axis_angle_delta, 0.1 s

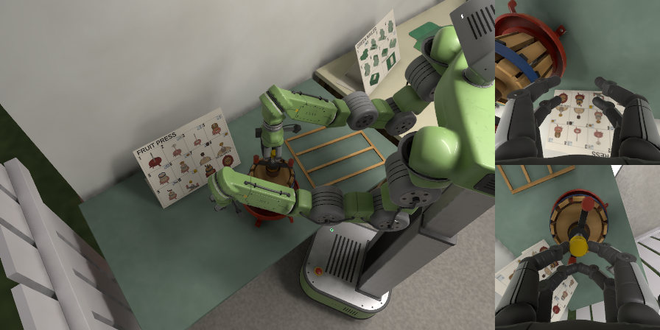R 479 107 296, 1 -2 -100, -52 85 -2, 20, tips 19 -16 146, 18 20 146, -18 5 142, -18 -4 142. L 559 266 186, 12 -30 -94, 63 76 -16, 51, tips 18 33 146, 18 -33 146, -18 -34 146, -18 33 146. Base. Camera 279 755 1220, 22 -51 -83, -92 -40 0

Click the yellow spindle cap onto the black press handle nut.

right position: -0.1 0.3 -0.3; rotation: 0.60 0.53 -0.60 1.2; gripper: 0.5; thumb: 0.0 3.3 -2.0; index: 0.0 -4.8 -3.2; middle: 0.0 -3.4 -2.5; ring: 0.0 3.3 -2.5
left position: 0.0 0.0 0.0; gripper: 5.1; index: 0.0 0.0 0.0; middle: 0.0 -0.1 0.0; ring: 0.0 0.1 0.0
base: 0.0 0.0 0.0
